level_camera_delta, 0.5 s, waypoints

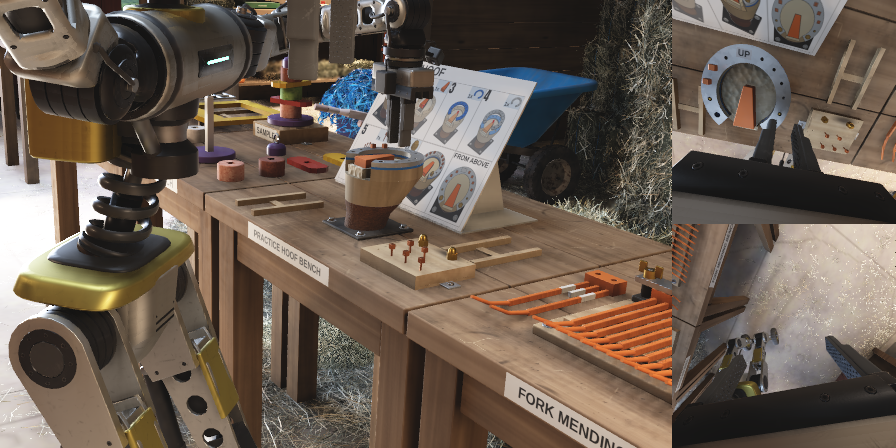R -7 69 674, 0 100 0, -24 0 -97, 110. L 117 276 1407, 0 100 1, 54 1 -84, 22. Base. Camera 452, 1 29 96, 100 -4 0

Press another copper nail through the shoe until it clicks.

R500500500 L516547377499500500500 B500500500
